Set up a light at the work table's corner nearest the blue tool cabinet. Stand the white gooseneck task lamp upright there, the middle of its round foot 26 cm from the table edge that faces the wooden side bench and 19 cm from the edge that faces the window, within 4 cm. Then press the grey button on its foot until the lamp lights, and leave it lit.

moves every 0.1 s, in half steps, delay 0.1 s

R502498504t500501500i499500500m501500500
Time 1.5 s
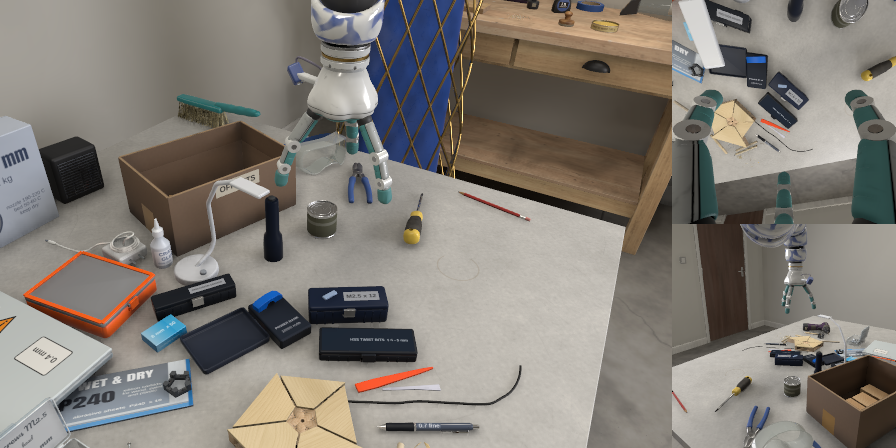C535 R508590407500600500596500526142t500418647i571541647m429541647e514517473

R491486510499506501500t500512500i490494500m510494500
R474472520499514501500
R458460529497524503500t500511500i491495500m509495500e520500520
R447460541496532502500t500507499i491495499m509495499e535510521
R443464549496536502500t500506500i491495500m509495500e547516520
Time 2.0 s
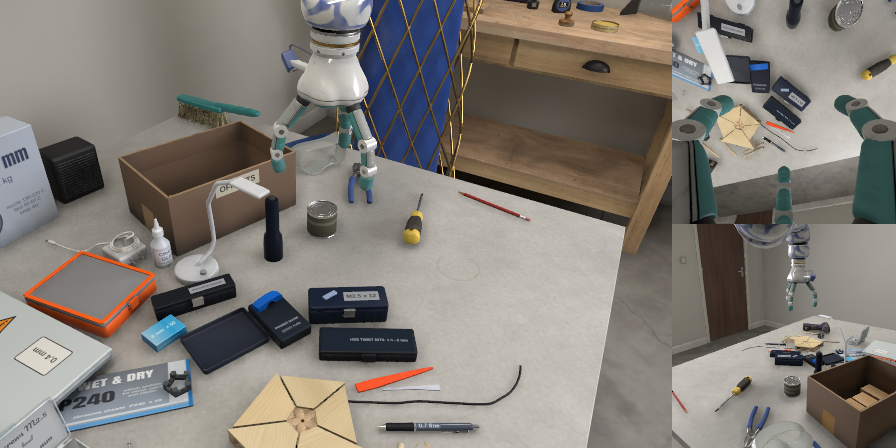C535 R502585410499600499599501516120t500432647i559534647m441534647e517517476

R438466555496542504500t500505500i491495500m509495500
R425472567496552504500t500506500i490494500m510494500
R415476575495562506500t500507500i490494500m510494500
R414486579493566505500t500508500i490494500m510494500
R418494577493566505500t500508500i496498500m504498500
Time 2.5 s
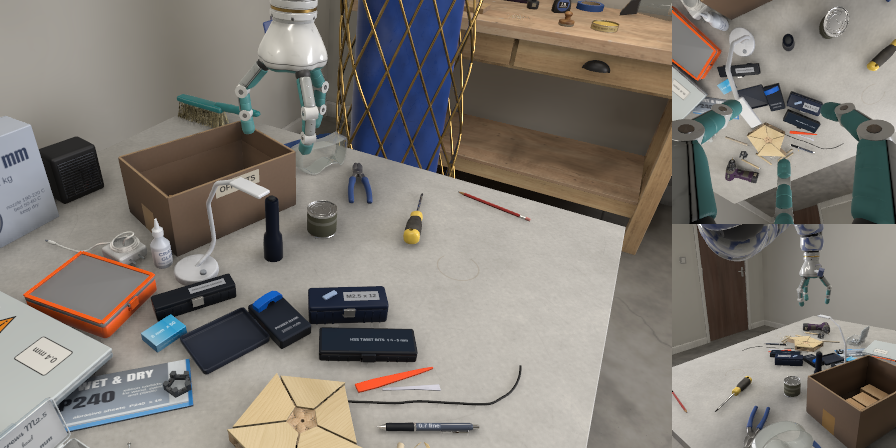C535 R488579421497600495599502484094t500441647i546526647m454526647e523518479

R418504574492566503500t500508500i496498500m504498500
R416510570492568503500t500508500i497498500m503498500
R412524572490570502500t500499500i499499500m501499500
R411536571489572504500t500507500i486492498m514492498
R413560562487572502500t500501500i499499500m501499500
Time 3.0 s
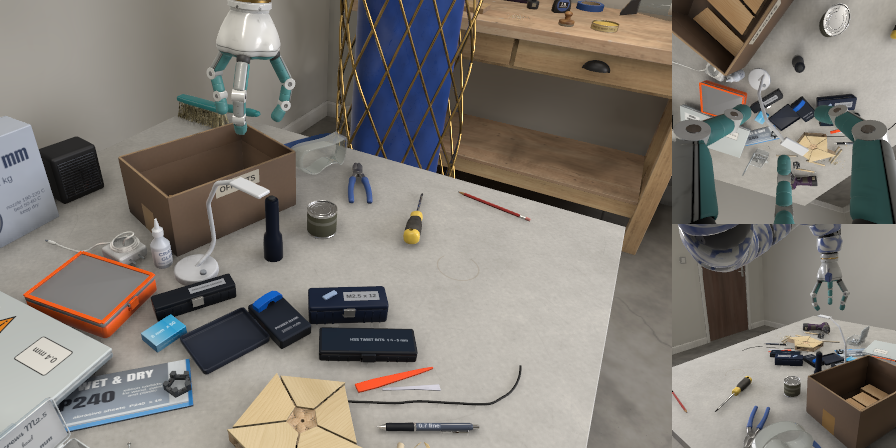C535 R469583436492599491577500437078t500449647i539523647m461523647e523525485

R418580547487572502500t500513498i486492497m514492497e461576532
R435592522487566499500t500502500i505503501m495503501
R459596501490556499500i505503500m495503500
R482582484490540499500m492505501
R494560479492528501500
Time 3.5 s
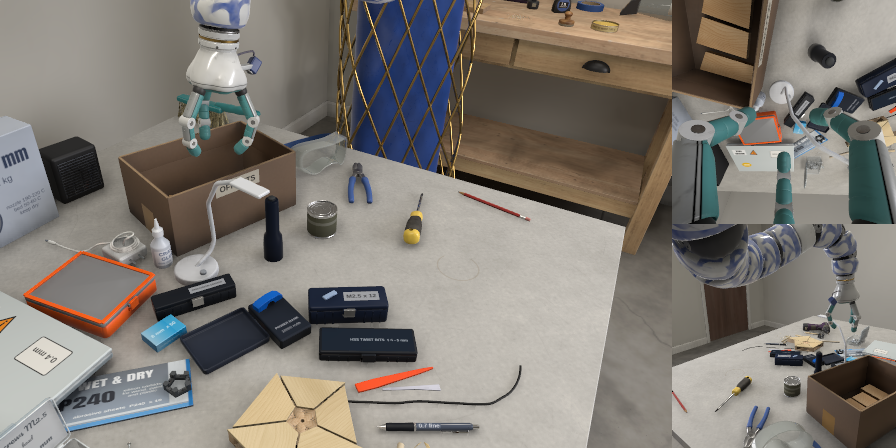C535 R457599440488599488546495411071t500455647i537521647m463521647e517537490

R502538483494516500500
hold
R503504497
hold
hold
hold
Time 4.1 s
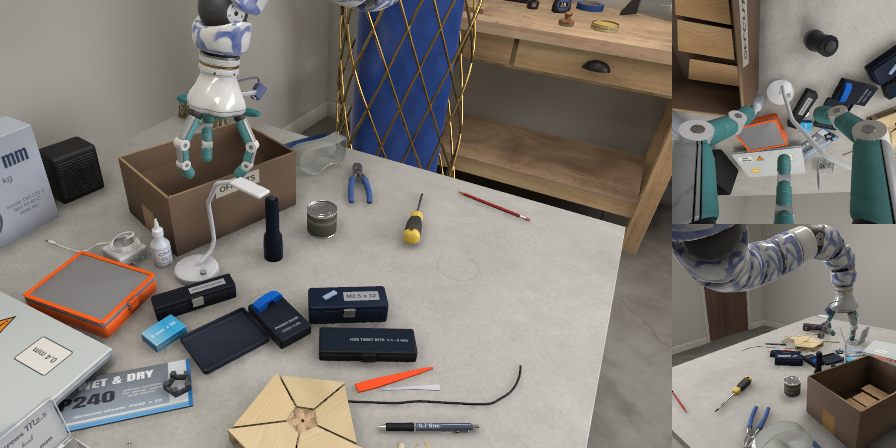C535 R456605438487598486537492407075t500455647i540523646m461523646e516542491

hold
hold
R502494504
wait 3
R498514496t500503500i498499500m502499500
R495532488t500505500i496498500m504497500
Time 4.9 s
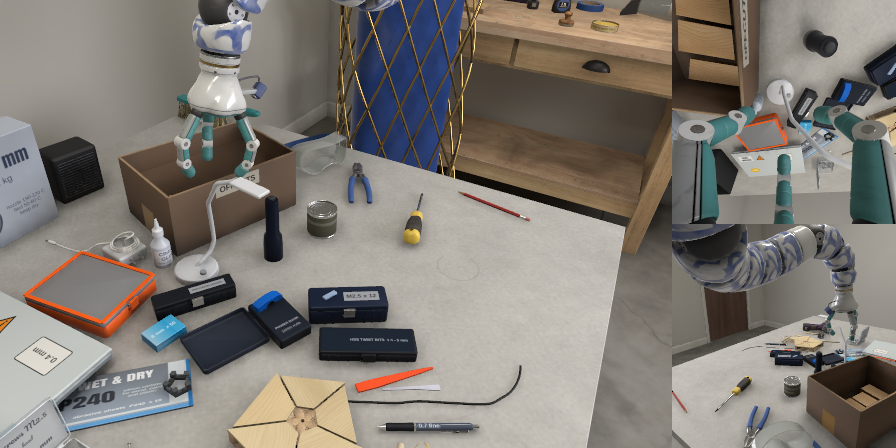C535 R457605438487598486537492407075t500455647i540523646m461523646e516542491

R494552476t500505500
R494562471t500505500i496498500m504497500
R498562472t500506500i496498500m504498500
R496552480t500506500i496498500m504498500
R499540492t500506500i496498500m504498500
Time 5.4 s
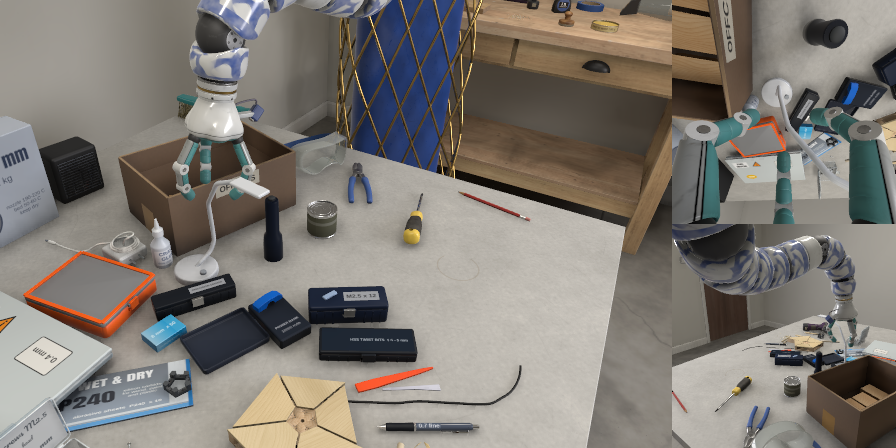C535 R455615433487598487537493407064t500462647i535520646m465520647e510546491

R499526499t500506500i496498500m504498500
Rt500506500i496497500m504498500
R500504500t500506500i496497500m504498500
Rt500506500i496497500m504498500
Rt500506500i496498500m504498500
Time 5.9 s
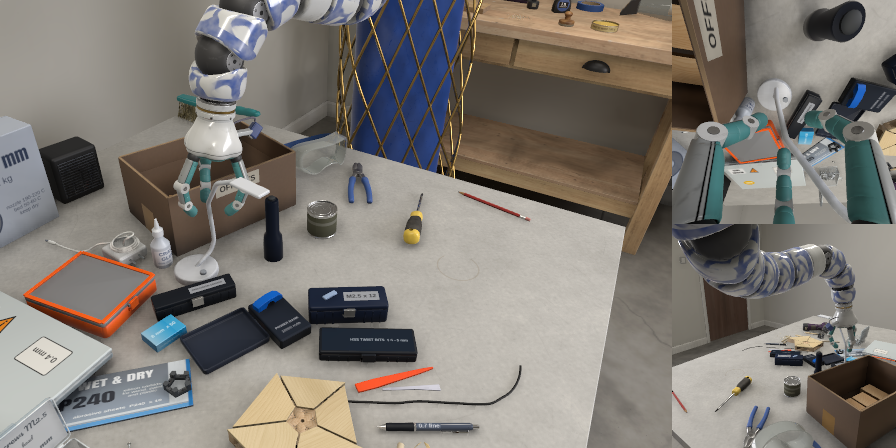C535 R455621432487598486537492407049t500471647i530517646m471517647e508549492

Rt500506500i496498500m504498500
Rt500506500i496498500m504498500
Rt500506500i496498500m504497500
Rt500506500i496498500m504497500
Rt500506500i496498500m504497500
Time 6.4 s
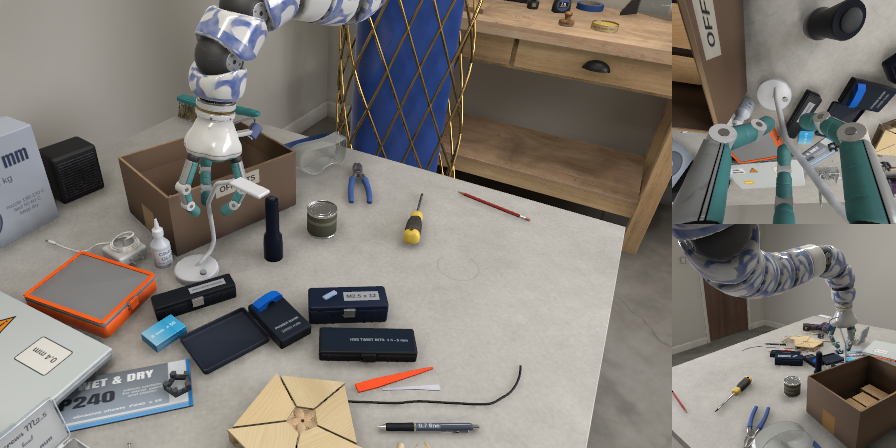C535 R455621432487598486537492407033t500481647i524514646m477513647e508549492

Rt500506500i496498500m504498500
Rt500506500i496498500m504498500
Rt500505500i496498500m504498500
Ri496498500m504498500
Ri496497500m504498500
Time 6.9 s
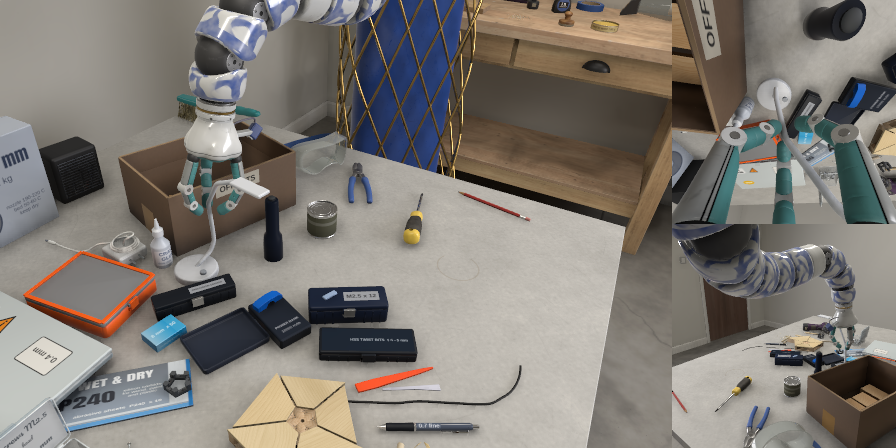C535 R455621431487598486537492407020t500489647i519511646m482510647e508549492

Ri496497500m504498500
Ri496497500m504497500
Ri496498500m505497500
Ri496498500m505497500
Ri496498500m504498500
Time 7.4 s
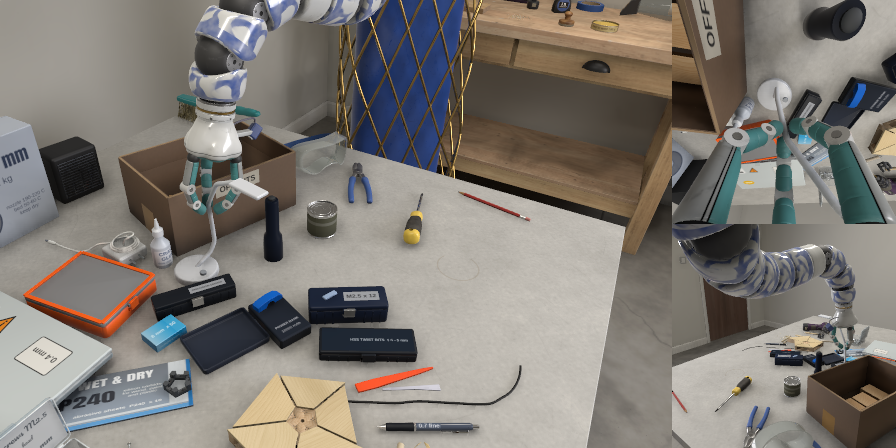C535 R455621431487598486537492407010t500490647i513507647m488507647e508549492

Rt500502499i498499499m503499499
R501492501t500507497i494496496m507496496
R503482503i495497496m506497496
R503464503e504476493
R503444503i494497497
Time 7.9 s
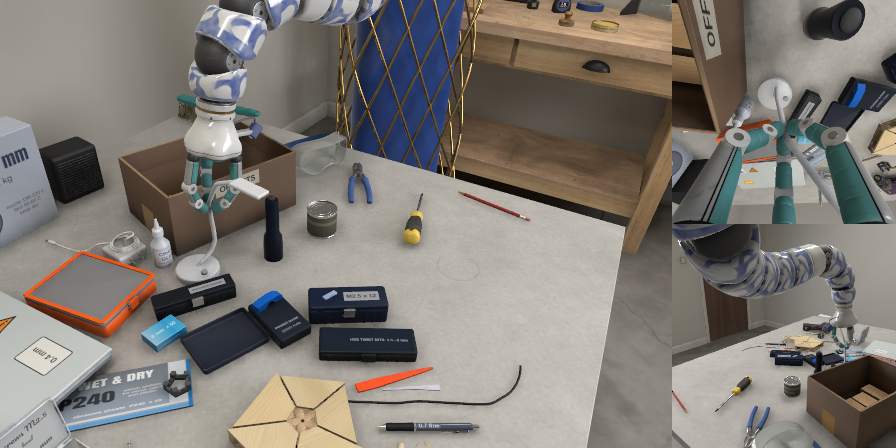C535 R455620431487598486537492407004t500493646i511506646m491505646e509548491

R504422504
R509404502t500505498i493496497m508496496
R516400503t500506497i492496496m509495495
R524406506t500507497i491495496
R530422505t500506497i492496496m508496495
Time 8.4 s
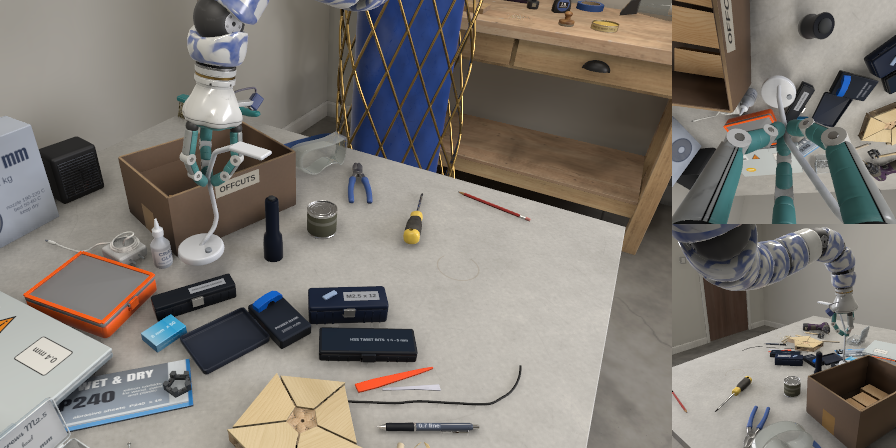C535 R456604431487598486537491407004t500493646i510506646m491505646e513539488

R532442507t500505498i493497497m507496496
R526464504t500504498i494498497m506497497
R516480503t500503498i495499498m505498497
Rt500502499i496499499m504498498
R503494503i497499499m503499498
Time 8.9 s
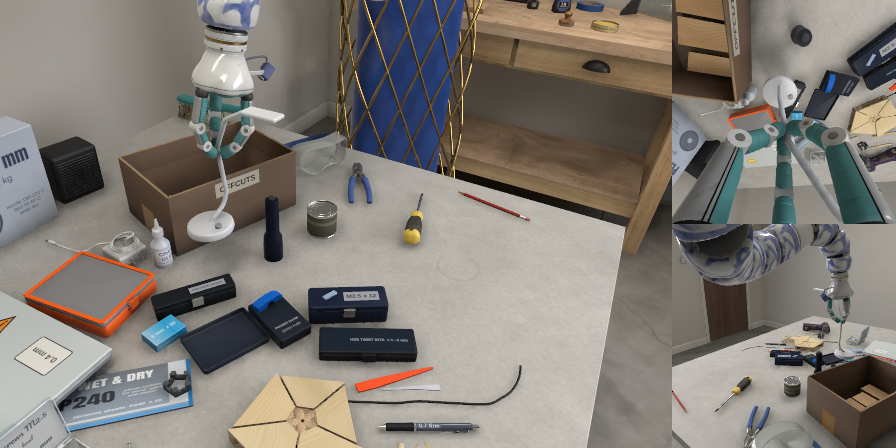C535 R461594432487598486537492407004t500493646i510507646m490506646e518535487

R502496504500502500500m504498498
Rt500502499
Rm503499498
R501494501t500501500i498500499
R501482501m503499499
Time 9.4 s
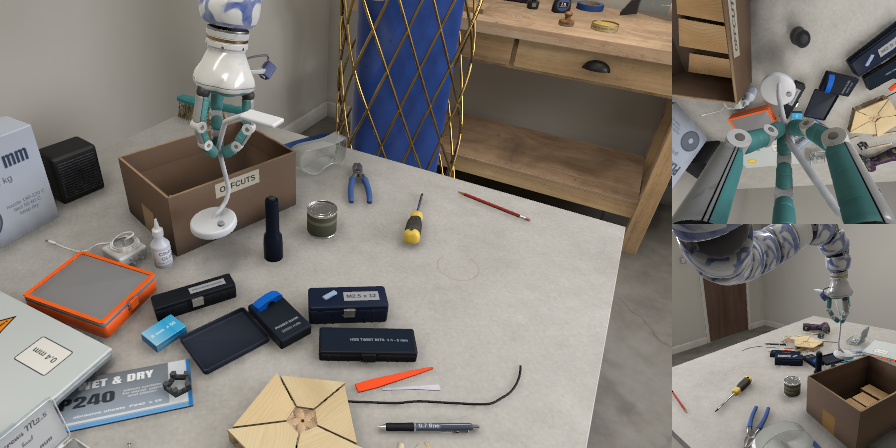C535 R461594432487598486536492407005t500493646i511507646m490506647e518535487

R504466501t500501499
R513440503
R529422504499504501500m502500499
R561412503500506503500i497499498m503499498
R593416507500510503500t500502499i494497497m506498497
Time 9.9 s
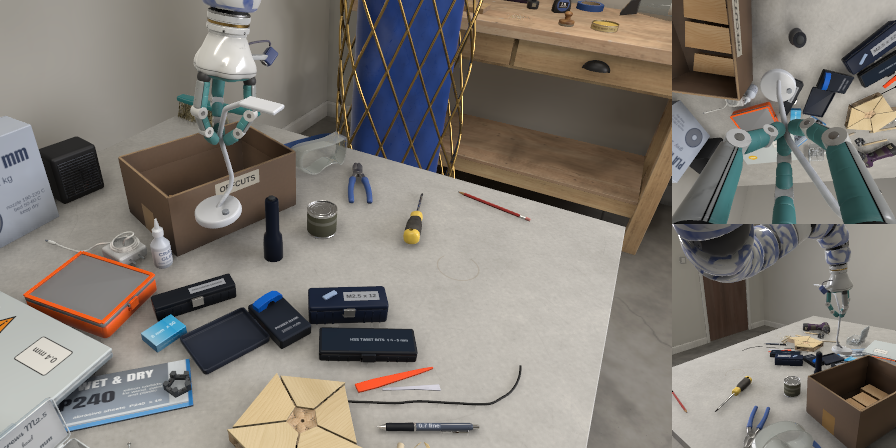C535 R463585432486598486535492407006t500493646i511507647m490506647e523529485

R622438510500512503500t500503499i493496496m508497496
R640464511500514503500t500505498i490495495m510496495
R647492512500516503500
R647508512502518504500i491497496
R647522512502518504500t500503499i493498497m507497497
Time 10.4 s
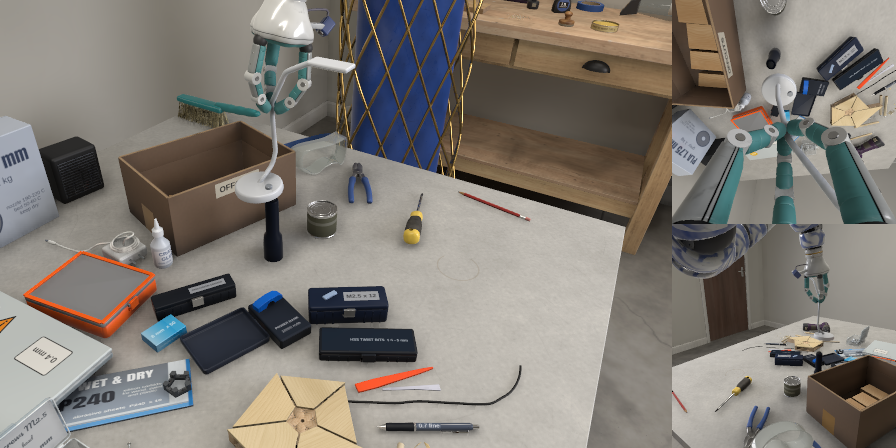C535 R485576433484598487528492404003t500494646i511506646m491506646e543525486

R647528512502518504500t500502499i494499497m506498497e619506547
R645534511499518504500t500501499m505498497e612508551
R644538513500518503500t500500499i495500498m504499498e602508550
R644544513500518503500i497500499m503499498e594518551
R642546511500518503500t500501499i494498497m506498497e588518549
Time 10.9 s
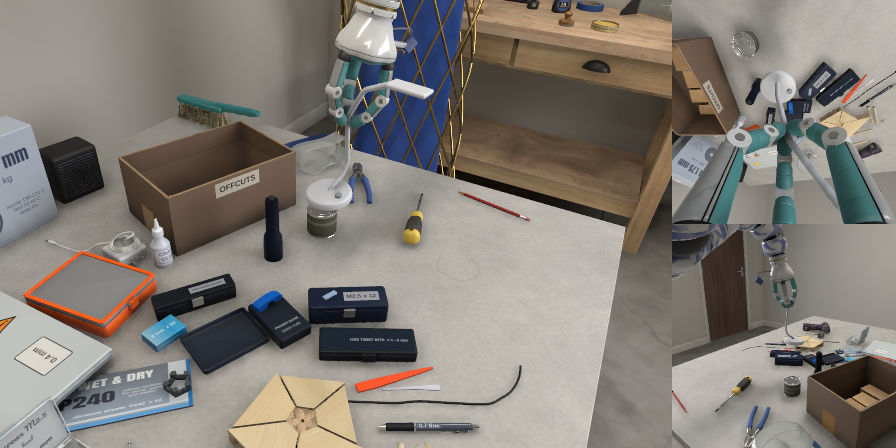C535 R514582436479597489516492402005t500494646i511507646m490506646e567527495

R638546510499518504500t500504498i490496495m509496495e579530543
R632544510497518503500t500507497i487494493m513494492e569540540
R632546510497518503500t500507497i487495493m514494492e560546535
R634548512499518501500e557542532
R638550510500518503500t500505498i489496495m511495494e551540524
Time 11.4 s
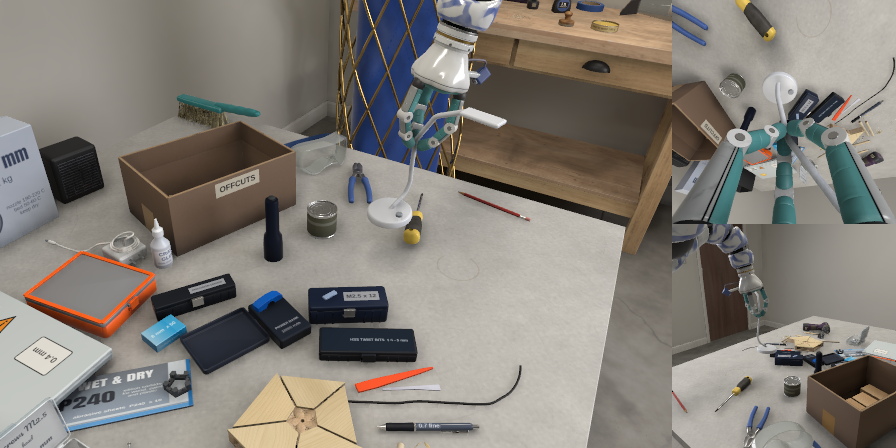C535 R544593438475597492502492400003t500495645i510506646m491506646e585536505

R638552510500516503500t500504498i490497495m510496495e548532521
R638550510499516501500t500503499i490498496m509497496e549522520
R637552512499514501500t500502499i492498496m508498496
R638554513499514501500t500501500i493499497m507498496
R635556513499512501500t500499500i495499498m506499497
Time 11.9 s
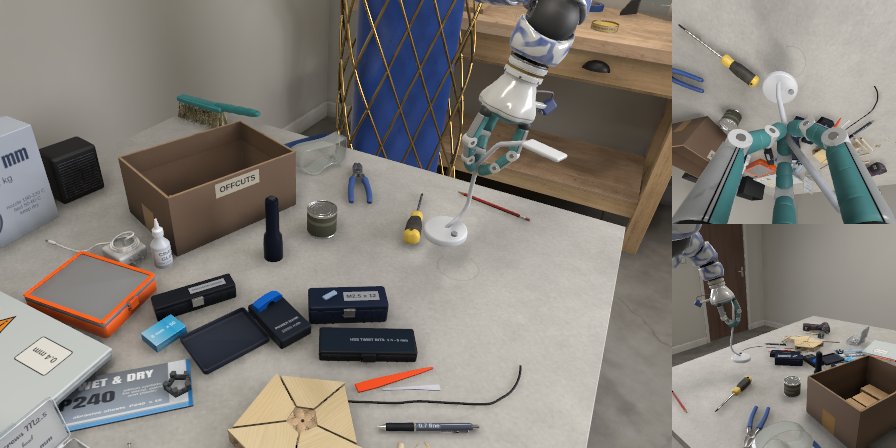C535 R572604439472596495491492401004t500495646i510507646m491506647e594541509

R628556512499510501500i496499498m504499497
R615552511t500499500i497499499m503499498
R594546508i496499498m505498497
R574542507t500502499i492497496m508496496
R550536504t500504498i490497495m511495494
